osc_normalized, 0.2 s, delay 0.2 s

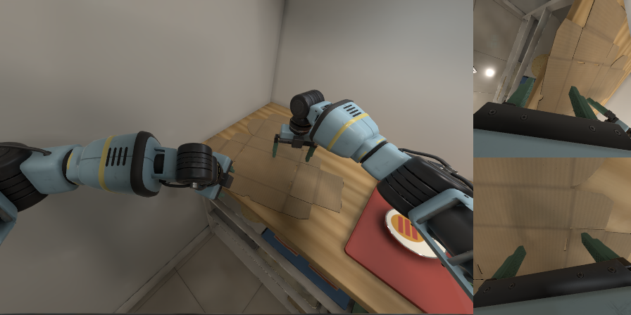R 643 -202 42, 0 0 -100, -19 -98 0, 110. L 506 34 62, 45 -23 -86, 77 -38 50, 70. Base. Head 0 45. Camera 182 0 493, 71 0 -71, 0 -100 0

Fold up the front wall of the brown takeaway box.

[-0.004, -0.009, -0.108, 0.000, 0.000, 0.000, -1.00, 0.000, 0.000, 0.000, 0.000, 0.000, 0.000, -0.27, 0.000, 0.000, 0.000, 0.000, 0.000]
